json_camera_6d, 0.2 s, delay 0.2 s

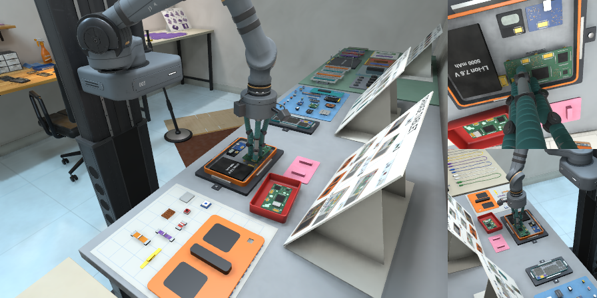R 98 13 827, 1 85 53, 5 -53 85, 17. Base. Camera 488, -2 -85 -52
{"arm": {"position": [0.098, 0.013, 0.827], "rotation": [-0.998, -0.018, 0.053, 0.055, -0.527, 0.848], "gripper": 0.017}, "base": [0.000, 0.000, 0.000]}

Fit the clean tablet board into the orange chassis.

{"arm": {"position": [0.098, 0.020, 0.832], "rotation": [-0.998, -0.017, 0.064, 0.063, -0.518, 0.853], "gripper": 0.000}, "base": [0.000, 0.000, 0.000]}
